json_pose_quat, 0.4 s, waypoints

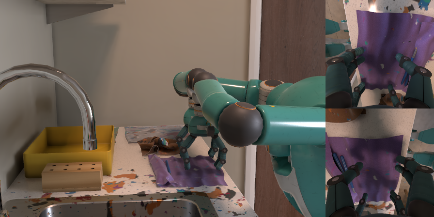R 394 -63 35, 0 1 -100, -100 -1 0, 74, tips 0 -47 145, 12 45 147, -12 44 147. L 400 56 35, 1 0 -100, 100 -1 1, 72, tips 0 46 146, 12 -43 146, -12 -43 146. Base. Camera 637 1159 412, -11 -98 -18, -99 11 -1
{"right": {"position": [0.394, -0.063, 0.035], "rotation": [0.002, -0.710, 0.704, 0.002], "gripper": 0.074, "thumb": [0.000, -0.047, 0.145], "index": [0.012, 0.045, 0.147], "middle": [-0.012, 0.044, 0.147]}, "left": {"position": [0.400, 0.056, 0.035], "rotation": [0.004, 0.709, 0.705, 0.003], "gripper": 0.072, "thumb": [0.000, 0.046, 0.146], "index": [0.012, -0.043, 0.146], "middle": [-0.012, -0.043, 0.146]}, "base": [0.000, 0.000, 0.000]}

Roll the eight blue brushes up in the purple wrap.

{"right": {"position": [0.385, -0.063, 0.034], "gripper": 0.042, "thumb": [0.000, -0.029, 0.146], "index": [0.012, 0.027, 0.147], "middle": [-0.012, 0.031, 0.147]}, "left": {"position": [0.390, 0.059, 0.034], "gripper": 0.039, "thumb": [0.000, 0.027, 0.146], "index": [0.012, -0.026, 0.147], "middle": [-0.012, -0.026, 0.146]}}
